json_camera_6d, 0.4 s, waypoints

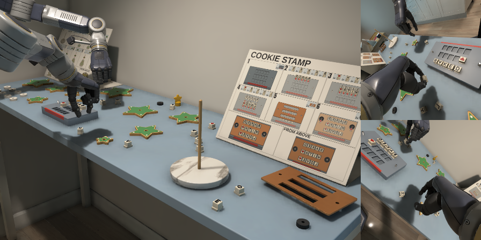R -300 -28 1196, 2 94 34, 56 -29 77, 13, tips 15 27 124, 15 67 125, 7 43 74, -10 40 66, -21 39 59. L -308 -119 1446, 0 94 34, -22 -34 92, 4, tips 15 -33 124, 17 -58 125, 6 -45 62, -10 -43 55, -22 -41 50. Base. Camera 473, 0 -94 -34
{"right": {"position": [-0.300, -0.028, 1.196], "rotation": [-0.827, -0.176, 0.534, 0.562, -0.294, 0.773], "gripper": 0.013, "thumb": [0.015, 0.027, 0.124], "index": [0.015, 0.067, 0.125], "middle": [0.007, 0.043, 0.074], "ring": [-0.010, 0.040, 0.066], "little": [-0.021, 0.039, 0.059]}, "left": {"position": [-0.308, -0.119, 1.446], "rotation": [-0.975, 0.076, -0.209, -0.222, -0.336, 0.915], "gripper": 0.004, "thumb": [0.015, -0.033, 0.124], "index": [0.017, -0.058, 0.125], "middle": [0.006, -0.045, 0.062], "ring": [-0.010, -0.043, 0.055], "little": [-0.022, -0.041, 0.050]}, "base": [0.000, 0.000, 0.000]}

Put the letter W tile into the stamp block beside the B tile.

{"right": {"position": [-0.299, -0.027, 1.197], "rotation": [-0.827, -0.175, 0.534, 0.561, -0.293, 0.774], "gripper": 0.013, "thumb": [0.016, 0.027, 0.124], "index": [0.015, 0.067, 0.125], "middle": [0.006, 0.043, 0.074], "ring": [-0.010, 0.040, 0.066], "little": [-0.021, 0.039, 0.059]}, "left": {"position": [-0.308, -0.118, 1.446], "rotation": [-0.975, 0.075, -0.209, -0.222, -0.336, 0.915], "gripper": 0.000, "thumb": [0.017, -0.048, 0.119], "index": [0.019, -0.043, 0.119], "middle": [0.006, -0.045, 0.062], "ring": [-0.010, -0.043, 0.056], "little": [-0.021, -0.041, 0.051]}, "base": [0.032, -0.089, 0.194]}
